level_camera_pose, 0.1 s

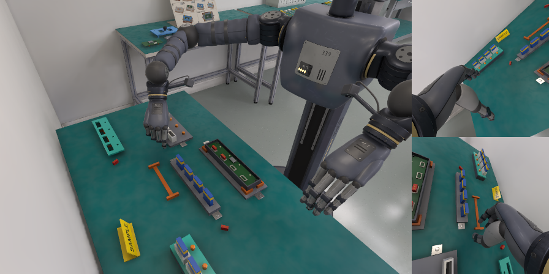R -131 558 644, 1 100 0, 3 0 -100, 16, tips 15 25 124, 15 69 126, 7 42 73, -10 40 66, -21 39 59. L 259 421 335, 0 100 0, 88 0 48, 96, tips 15 12 123, 21 -106 124, 4 -106 125, -13 -107 122, -28 -104 102. Base. Camera 646, 1 64 77, 100 -1 0
R467639411501600500503500400016t500500500i500500500m500500500r500500500l500500500 L565605334500600500588500548096t500500500i500500500m500500500r500500500l500500500 B500500500

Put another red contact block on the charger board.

R451643409500600500481500402016m499501501r500500499l500500501
